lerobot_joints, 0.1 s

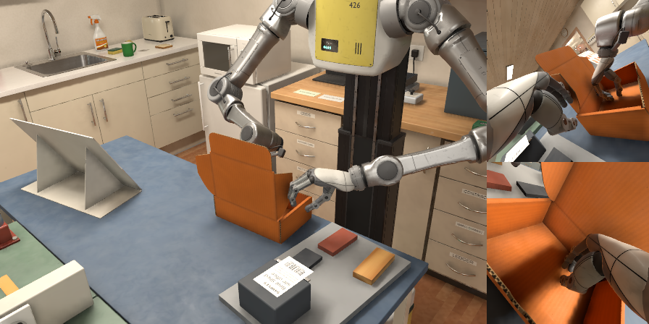R joints 32 30 -72 101 8 -62 63, 546 -38 857, -3 -1 -100, 93 36 -3, 14, tips 16 36 133, 24 65 134, 7 67 134, -11 70 131. L joints 14 53 -53 109 14 -1 28, 549 154 967, 37 -46 -81, -50 63 -59, 32, tips 15 -27 134, 25 -75 135, 7 -75 136, -11 -76 131. Torso joints 900. Base. Camera 1350 741 1592, -63 -63 -45, -68 73 -6
{"right_j1.pos": 32.0, "right_j2.pos": 30.1, "right_j3.pos": -71.9, "right_j4.pos": 100.7, "right_j5.pos": 8.0, "right_j6.pos": -61.7, "right_j7.pos": 62.9, "right_grip.pos": 13, "right_thumb_x.pos": 16.3, "right_thumb_y.pos": 36.2, "right_thumb_z.pos": 133.1, "right_index_x.pos": 24.3, "right_index_y.pos": 65.2, "right_index_z.pos": 133.8, "right_middle_x.pos": 6.6, "right_middle_y.pos": 67.2, "right_middle_z.pos": 134.0, "right_ring_x.pos": -11.4, "right_ring_y.pos": 70.2, "right_ring_z.pos": 131.0, "left_j1.pos": 13.7, "left_j2.pos": 53.3, "left_j3.pos": -52.9, "left_j4.pos": 109.2, "left_j5.pos": 14.5, "left_j6.pos": -1.3, "left_j7.pos": 28.1, "left_grip.pos": 31, "left_thumb_x.pos": 14.7, "left_thumb_y.pos": -26.7, "left_thumb_z.pos": 133.8, "left_index_x.pos": 25.1, "left_index_y.pos": -74.7, "left_index_z.pos": 135.2, "left_middle_x.pos": 6.6, "left_middle_y.pos": -75.1, "left_middle_z.pos": 135.5, "left_ring_x.pos": -11.4, "left_ring_y.pos": -75.8, "left_ring_z.pos": 131.0, "t1.pos": 899.6, "forward.pos": 0.0, "left.pos": 0.0, "turn_left.pos": 0.0}

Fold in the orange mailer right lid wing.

{"right_j1.pos": 31.9, "right_j2.pos": 29.8, "right_j3.pos": -72.2, "right_j4.pos": 99.6, "right_j5.pos": 8.2, "right_j6.pos": -61.3, "right_j7.pos": 62.7, "right_grip.pos": 32, "right_thumb_x.pos": 14.1, "right_thumb_y.pos": 26.4, "right_thumb_z.pos": 135.2, "right_index_x.pos": 26.2, "right_index_y.pos": 77.4, "right_index_z.pos": 137.1, "right_middle_x.pos": 6.5, "right_middle_y.pos": 74.3, "right_middle_z.pos": 137.0, "right_ring_x.pos": -11.5, "right_ring_y.pos": 70.4, "right_ring_z.pos": 131.1, "left_j1.pos": 14.0, "left_j2.pos": 53.2, "left_j3.pos": -53.1, "left_j4.pos": 109.1, "left_j5.pos": 14.6, "left_j6.pos": -1.4, "left_j7.pos": 28.2, "left_grip.pos": 31, "left_thumb_x.pos": 14.5, "left_thumb_y.pos": -26.7, "left_thumb_z.pos": 133.8, "left_index_x.pos": 25.2, "left_index_y.pos": -74.7, "left_index_z.pos": 135.2, "left_middle_x.pos": 6.6, "left_middle_y.pos": -75.3, "left_middle_z.pos": 135.6, "left_ring_x.pos": -11.4, "left_ring_y.pos": -76.0, "left_ring_z.pos": 130.7, "t1.pos": 898.9, "forward.pos": 0.0, "left.pos": 0.0, "turn_left.pos": 0.0}
